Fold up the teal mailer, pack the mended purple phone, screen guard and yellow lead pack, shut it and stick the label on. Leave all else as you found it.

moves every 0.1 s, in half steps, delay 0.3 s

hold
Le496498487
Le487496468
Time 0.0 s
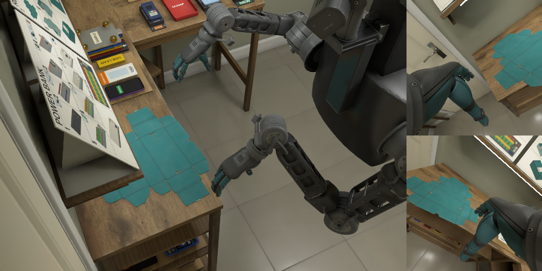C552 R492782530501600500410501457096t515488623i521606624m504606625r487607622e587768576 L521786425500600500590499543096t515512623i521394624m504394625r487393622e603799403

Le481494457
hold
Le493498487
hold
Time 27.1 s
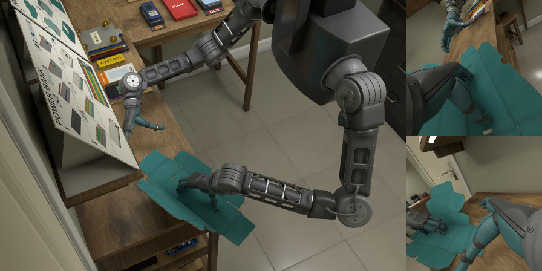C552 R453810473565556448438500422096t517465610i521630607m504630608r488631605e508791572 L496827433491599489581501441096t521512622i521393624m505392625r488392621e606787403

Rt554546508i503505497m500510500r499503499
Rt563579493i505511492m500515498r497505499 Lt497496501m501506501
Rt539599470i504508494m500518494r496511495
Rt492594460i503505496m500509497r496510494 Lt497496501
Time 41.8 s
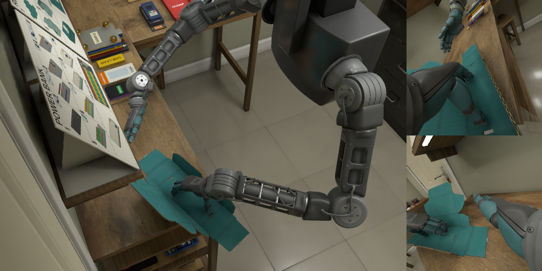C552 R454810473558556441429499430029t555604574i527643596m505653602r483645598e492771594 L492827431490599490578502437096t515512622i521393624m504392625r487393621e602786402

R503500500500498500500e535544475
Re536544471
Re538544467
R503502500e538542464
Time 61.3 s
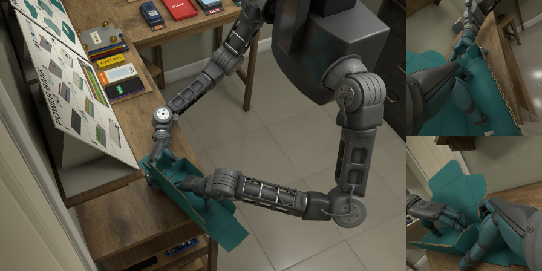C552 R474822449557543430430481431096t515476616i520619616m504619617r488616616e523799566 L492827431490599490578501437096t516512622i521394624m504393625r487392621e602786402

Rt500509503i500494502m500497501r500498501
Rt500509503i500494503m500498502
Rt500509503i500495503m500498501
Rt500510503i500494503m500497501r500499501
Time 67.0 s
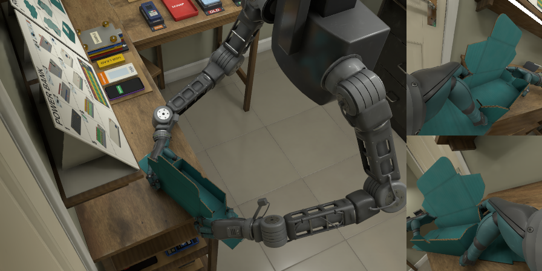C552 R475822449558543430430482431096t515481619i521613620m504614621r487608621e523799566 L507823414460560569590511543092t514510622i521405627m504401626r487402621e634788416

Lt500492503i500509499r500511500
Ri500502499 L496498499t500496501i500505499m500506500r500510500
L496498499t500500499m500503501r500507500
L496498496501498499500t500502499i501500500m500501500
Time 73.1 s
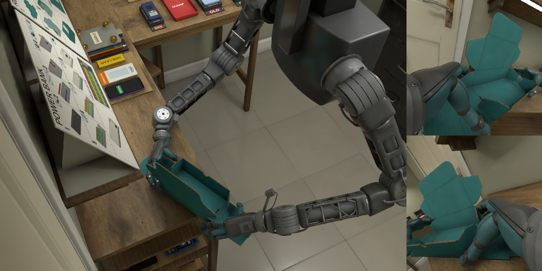C552 R475822449558543430430482431096t515481619i521613620m504614621r487608621e523799566 L514824414450563560581508558096t515525615i521381617m504381618r487380614e645784419

L489502526502482507500i500501500
L484504540502472510500t500498502i500501500m500501500r500503502
L478504540502468510500t500495503i500503502m500503502
L481500526499474507500t500498502i500504503m500503503r500503502
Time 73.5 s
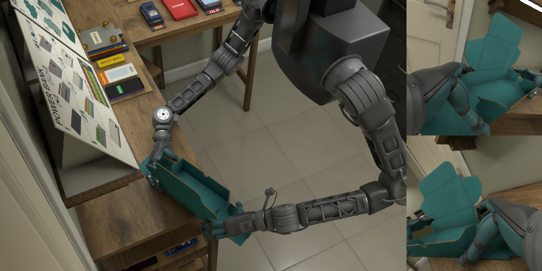C552 R475822448558543430430481431096t515481619i521613620m504614621r487608621e523799566 L513824415448562558579509561096t515526615i521380615m504380616r487379613e645785420

L489500509t500499501i499500500m500499500
L497500500t501496502i499500500m500500499
hold
Lt501494502i500503502m500502501r500501500
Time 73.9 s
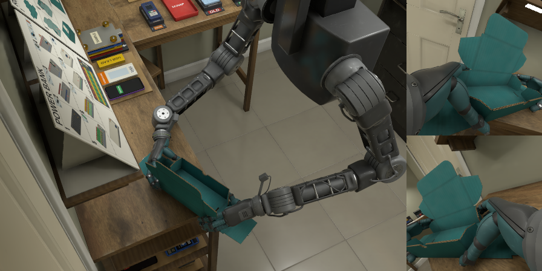C552 R474822449558543430430482431096t515481619i521613620m504614621r487608621e523799566 L509824422433558547564513575096t514524616i521382617m504382618r487382615e642793444

Rt500499500
L499498501500498500500
Li500502501m500501501
L501498499499498501500t500496502i500502501r500499500
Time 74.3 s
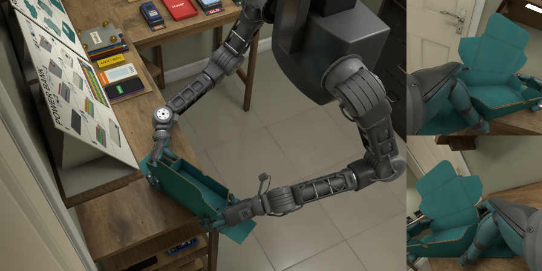C552 R475822449558543430430482431096t515481619i521613620m504614621r487608621e523799566 L509824422434558547565513575096t515521618i521382617m504382618r487383615e642794446

Rt500501500 Lt501495502i500503501m500502501
Rt500498499i501503498m500502499r500507496 L501498499499498501500t501494503i500504502m500502501
Rt500498499 Lt501493503i500504502m500502501r500501501
Rr500507496 Lt501493503m500502501r500502501
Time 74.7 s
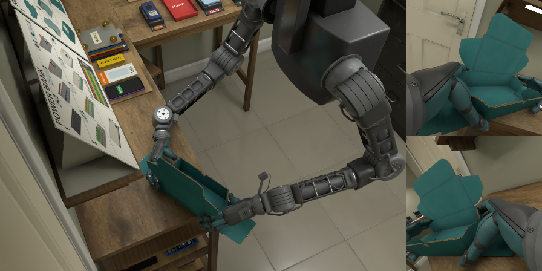C552 R475822449558543430430482431096t515480619i521613620m504614621r487608621e523799566 L509824422433558546564514576096t514519619i521384618m504384619r487383615e642794447

Ri500501499 Lt501493502i499504501m500502500
Lt501492502i499504502m500502501r500502501
Ri500499500 Lt502491502i499506502m500503501
Ri500499501 Lt501491502m500503501r500502501
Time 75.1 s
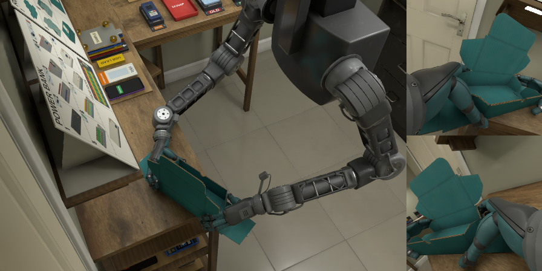C552 R475823449558543430430482431096t515478618i521616618m504616620r487615617e523799566 L509824422432558545563515576096t514515621i521387619m504386620r487384616e642794448

Li500506502
Lt501492502
Ri500499501 Lt501492502m500501501
Ri500498501 Lt501491502i500504502r500501500
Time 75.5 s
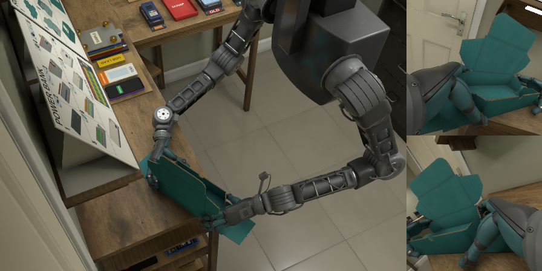C552 R475822449558543430430482431096t515478618i521616618m504616620r487616616e523799566 L509824422432558545563515576096t514512621i520390620m504390621r487386617e642794448

Lt501492502
Lt501494502
Lt501497501i500502501r500499500
L499500499500502500500t501499500i500500501m500499500r500498500
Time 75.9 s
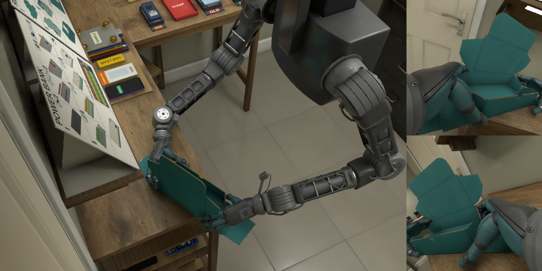C552 R475822449558543430430481431096t515478618i521616619m504616620r487616616e523799566 L509824422432558545563514576096t514511622i521390620m504391622r487387617e642794448

L494500497500506500500t501501500i500499500m500498500
Ri499499500 L491500495500508500500t501503499m500498500
L491500495500508500500i500501500m500498500r500501500
L491500497500508500500t500501500i500499500
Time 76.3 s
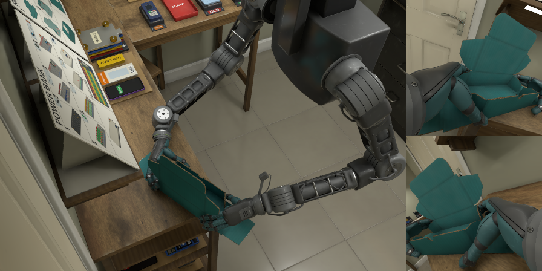C552 R475823449558543430430482431096t515478618i521615619m504616620r487616616e523799566 L509824422433558546564514575096t515512622i521388620m504390622r487386617e642794447

Ri501501500 L490500499500508500500t500501500
L491500497500508500500r500499500
L491500497500508500500
L491500497500508500500t500500499m500499499
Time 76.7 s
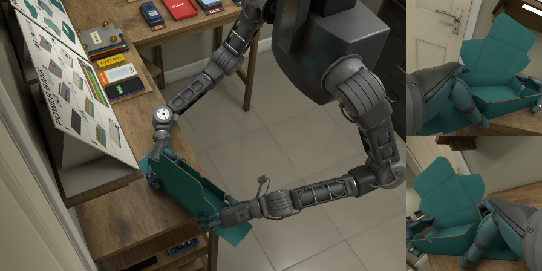C552 R475823449558543430430482431096t515478618i520614619m504616620r487616616e523799566 L507824421436558550569515571096t515517620i521387620m504388622r487386617e641793439

Rr500499500 L491500497500508500500
Rt501501500i500499500 L494500497t499500500m499500500
R500498500501500499500t501500500m500499501 Lt500502500i500498499m500499500r500498499
Rt500504501i500497501m500499500r500495504 Lt500504498i500496497m500497498r500496497
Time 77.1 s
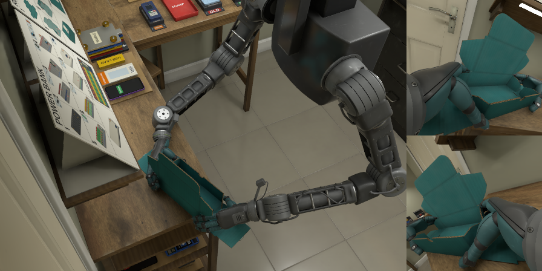C552 R475822449558543430430481431096t515478618i521616619m504616620r487616616e523799566 L505824420439558554573515567096t515518620i520386620m504388622r487385617e640792431

R499498501503498497500t499506502i500496502m500498500 Lt500502499i500499499m501500500r500501500
R499496501i500496502 Lt500501499i500498499m500498499r500500499
R499496501501500499500t500504502 Lt500502499i500496498m500496498r500497498
R500498500501500499500r500499500 L501500499500492497500t502506496i501493495m500494496r500494496
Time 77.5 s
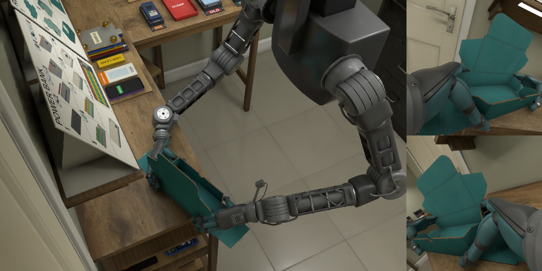C552 R475822449558543431430483431096t515480618i521614619m504615620r487613619e523799566 L505824420439558554573515566096t515521619i520384618m504386621r487383615e640791429

L504502496497480494500t502505497i501494495
Ri500497502m500499501r500499500 L506504494497474492500t499503498i501498498r500499499
L507504496497472492500i500502501e482522605
R500500500t500502501i500496502m500499501r500499501 L508502491497470492500i500503502e482512594
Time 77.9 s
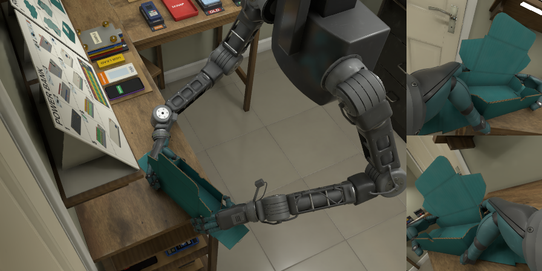C552 R475822449559543432430485430096t515483620i521612620m504614620r487610620e522798567 L505824419438559552571514569096t516525616i521379615m504381618r487379613e639792431

Rt500503501m500498501r500498501 L511502491497470492500t500499500m500501500r500501501e482506585
L511502494497472492500t500497501e480502581
Rt500501500 L511500494497472492500t500499500e477500578
Rt500499500i500498501m500500501 L508498494497480494500t500498501i500501500e484498554
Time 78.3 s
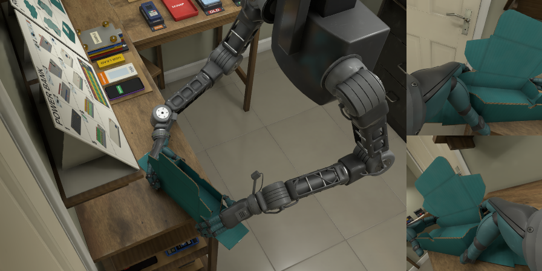C552 R474822449559543432430485430096t515484620i521611621m504613621r487609621e522798566 L506824417432564536555511583096t515526615i521380615m504380617r487379612e636797453

Rm500501500 Lt500494503i500503502m500502501e492498523
Rt501498500i500499501 Lt500490504i500505502m500503501
Ri500499500 L500502500500500500500t500503498i500499500m500499500
Li500498499
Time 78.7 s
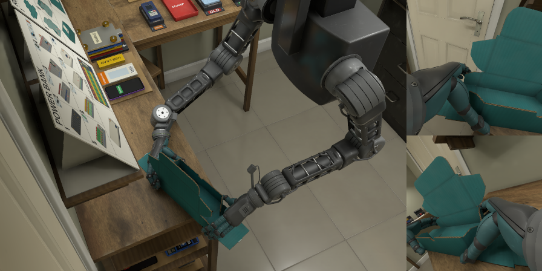C552 R474822449559543432430485430096t515484620i521611621m504611622r487608621e522798567 L508825416430568524541511590096t515524616i521381615m504381617r487380613e632797468

Rt500500499i500499500 Lt500507497
hold
Rm500501500 Lt500501500
R499500499
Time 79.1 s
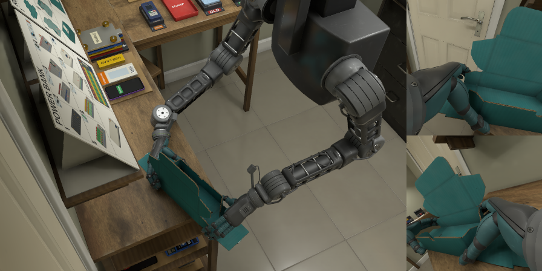C552 R475822449559543432430485430096t515482620i521611621m504612622r487608621e522798566 L508825416430568524541511590096t515524615i521382616m504381617r487380613e632797469

hold
hold
L500496500497500503500t500498501i500501501m500502502r500502502e507498493
L500494500493500504500t500491505i500510507m500511507r500511507e514498488
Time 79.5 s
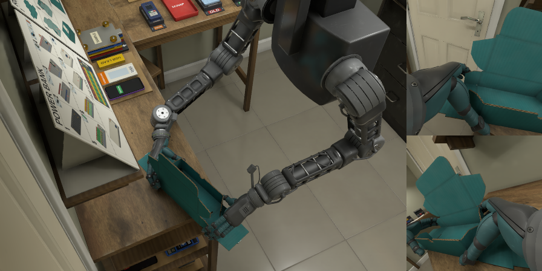C552 R474822449559543432430485430096t515482619i521611621m504613622r487608621e522798566 L508825416430568524541511590096t515526615i521382616m504380617r487380613e632797469

L501494499492500506500t500488507m500512507r500512508e514496488
L501494501493500504500i500510506m500513505r500513505
L501498504496500504500t500498501i500503501m500500499r500505502e511496491
L501500504t500498499i500505501m500499499e511498488
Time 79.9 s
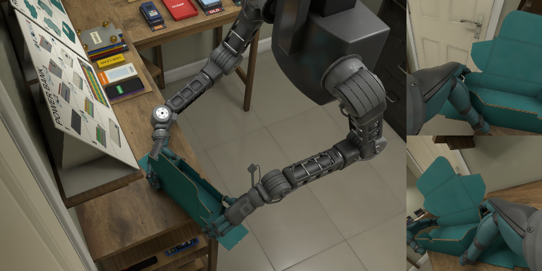C552 R474822449559543432430485430096t515482619i521611621m504613622r487608621e521798566 L508824416429567521541515590096t515521618i521386620m504387622r487386618e633796468

L503500503500500500500t500491501i500508502m500500499e510498490
L503500506t501488502i500508501m500503500e507498493
L503502506t501488503i500506501m500508503r500502500e508498494
L501500504t501486503i500508502m500507503r500506500e507498493
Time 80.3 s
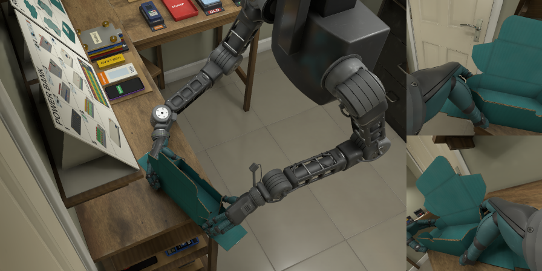C552 R474822449559543432430485430096t515482619i521611621m504613622r487608621e521798566 L508823416427566520540518590096t515516621i521395624m504392623r487394621e636796466

L501500504t501485504i500510503m500509502r500509500e507498493
L501500504500498500500e507498496
L501500504i499508502e507498496
L503500506i500507501m500502500r500502500e507498496
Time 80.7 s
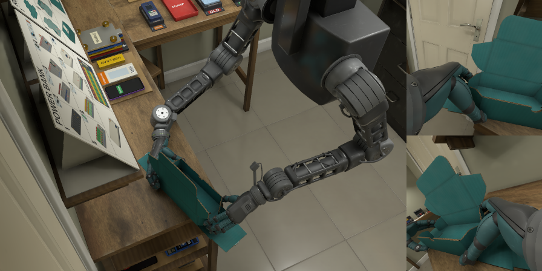C552 R474822449559543432430485430096t515482619i521611621m504613622r487608621e521798566 L509823417428566520541518590089t514505623i521401626m504400626r487398622e638795465

R501500499 Lt501495502i500508499m500506499r500508500e507498496
L501502504501500501500t501500501i500502498m500504499r500507500
L503502506t501503500i500498497m500501499e507498496
L503500506500498500500t501504499r500502500e508498494
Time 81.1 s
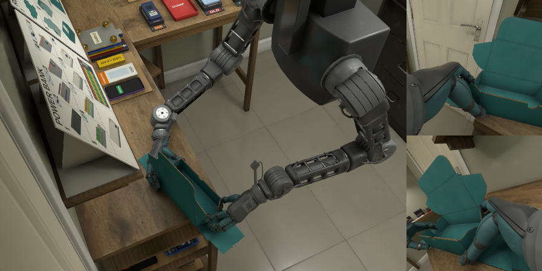C552 R474822449559543432430485430096t515482619i521612621m504613622r487608621e521798566 L510823418427566519540518590074t515497626i520411628m504405626r488404621e639795463

L503498506t500504499r500502500e506496494
L501500504t500508498i501487499m500491500r500488500e506496494
Li501487499
Lt500505499i501490499
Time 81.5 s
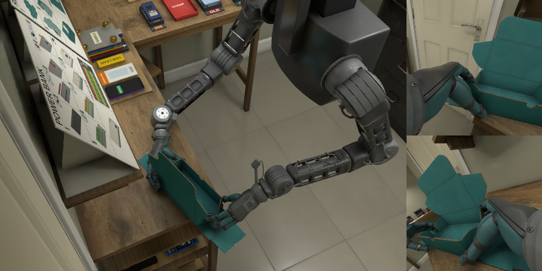C552 R475822449559543432430485430096t515482619i521611621m504613622r487608621e521798566 L510824419427566519539517590076t515500626i520410626m504408625r488411621e641794462

Li501496499
Li501500500
hold
Li501502501
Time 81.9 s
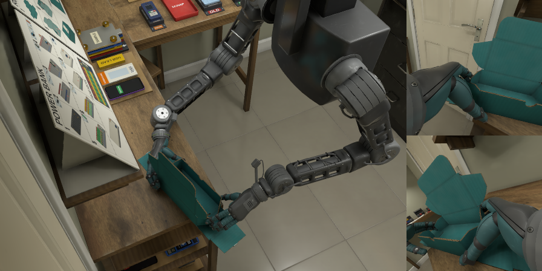C552 R474822449559543432430485430096t515482619i521611621m504613622r487608621e521798566 L511824419427566519539517590095t515507624i521395624m504399625r487399622e641794461

R500500503 Li500503501e504500490
hold
Li500503501
Li500503501
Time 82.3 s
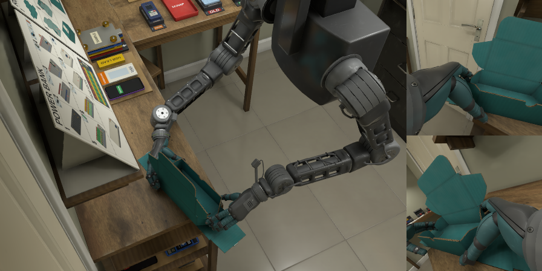C552 R474822449559543432430485430096t515482619i521611621m504613622r487608621e521798566 L511824419427566519539517590096t515508624i522395624m504399625r487399622e641794461

hold
hold
Li500502501
L497500500500504500500t500499500i500501500m500501500r500506500
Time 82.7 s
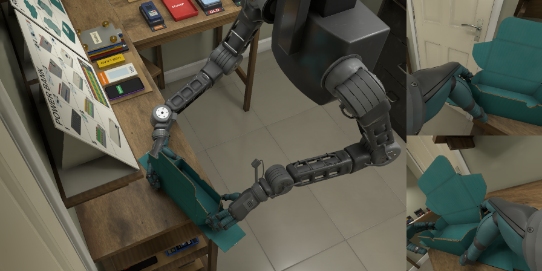C552 R474822449559543432430485430096t515482619i521611621m504613622r487608621e522798567 L511824419427566519539517590094t515508624i521398625m504399625r487399622e642794460

L489498497500516500500t500493502i500504501m500503501
L480498495500526500500t500487502i500506501m500505500
L481498493499528499500t500491502i500502501m500503501
L484498499499528496500t500499500i500498499m499500500
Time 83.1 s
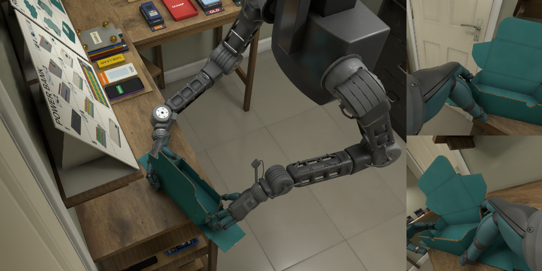C552 R474822450559543432430485430096t515482619i521611621m504613622r487608621e521798567 L510824420427566521541517589091t515507625i521401626m504400625r488402622e642794459

L486500506499530496500t500500499i500498499m499500500
L489500506497526497500t500499500i501500500m500501500r500496500
L493500502499516499500t500507498i501498499m500498500
Rt500501501 L501498499501506499500t500507499m501500500r500499500
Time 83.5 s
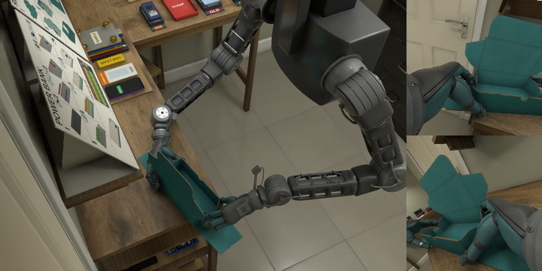C552 R474822449559543432430485430096t516482619i521612621m504613622r487608621e522798567 L507823419434567534559517579080t515498626i520404627m504403626r488404622e643791436

L515496487503502497500t500499500i501500500m500502500
L525494474504502496500t500489501i501504501m500504500r500504500
Rt499500500 L530494465503504494500t500482501i500508502m500506500r500503500
R500500497 L526494467504504493500t500489500i500506501m500504500r500504500
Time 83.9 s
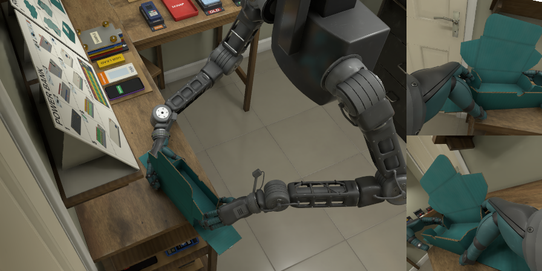C552 R474822449559543432430485430096t516482619i521612621m504613622r487608621e522798567 L507823420439568540567517573086t515503625i520402626m504403626r487402622e642787422

L514494477506504494500t500510498i500495498m500501499r500501500
L503494486506504494500t500507498i501503498m500505500r500505500
L498494487506506494500i501506499r500505500
L497496486504506493500t500497499i500510499m500505500r500505500
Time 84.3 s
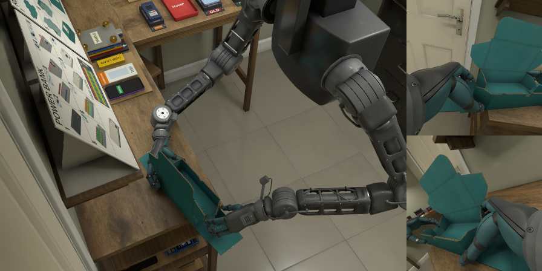C552 R475822449559543432430485430096t515481619i521612621m504613622r487608621e522798566 L513822413443570544569511572064t515488626i520409627m504408625r488406622e646779412

L498496484504504493500t500495500i500504500m500505500r500505500e486464454
L500496486506504494500t500494500i500505500m500505500r500510500e486462456
L500494486506506494500t500495500i500505500m500505500r500505500
L498496487503504494500t500495500m500505500r500505500
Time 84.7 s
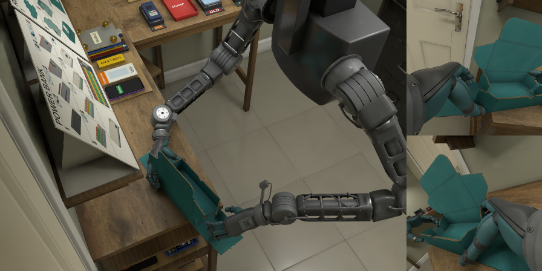C552 R475822449559543432430485430096t515481619i521612621m504613622r487608621e522798566 L512821410448570548572505569065t515494624i521415625m504414625r488411621e645772403

L500498492501502496500t500496500i500504500r500503500
Lt500494500i500503500
Lt499500500i500501500
Lt499500500
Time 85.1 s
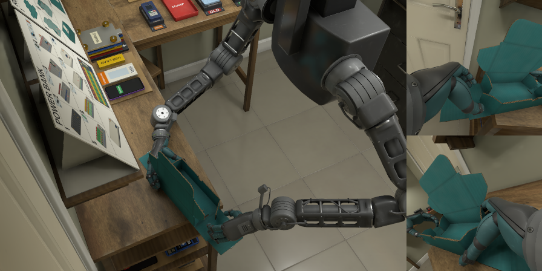C552 R474822449559543432430485430096t515481619i521612621m504613622r487608621e522798566 L512820407452571552574501567052t515487624i521420625m504420625r488419622e642765394

Lt500501500
hold
L499498501
hold
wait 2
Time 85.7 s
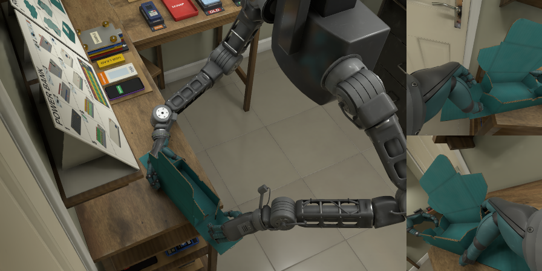C552 R474822449559543432430485430096t515481619i521612621m504613622r487608621e522798566 L513820407453571552574500567049t515485624i521421625m504421625r488421622e641764394

Le503512511
Le509530528
Le511542541
L500500500e508546547
Le505548552
